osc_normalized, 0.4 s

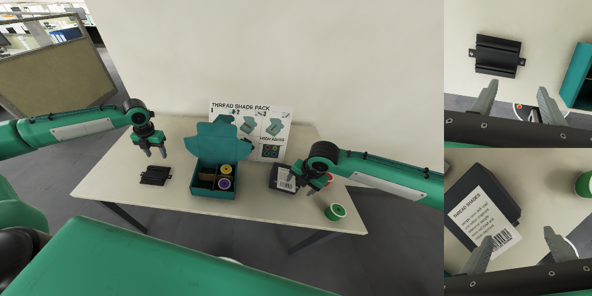R 504 -209 111, 12 -5 -99, -54 -84 -2, 78. L 470 392 173, 0 0 -100, 12 -99 0, 59. Base. Head 14 46. Camera 133 20 650, 67 17 -72, 24 -97 0

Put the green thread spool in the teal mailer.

[-0.129, -0.579, -0.052, 0.057, 0.097, -0.083, -0.41, 0.000, -0.002, 0.001, 0.000, 0.000, 0.000, -0.08, 0.000, 0.000, 0.000, 0.000, 0.000]
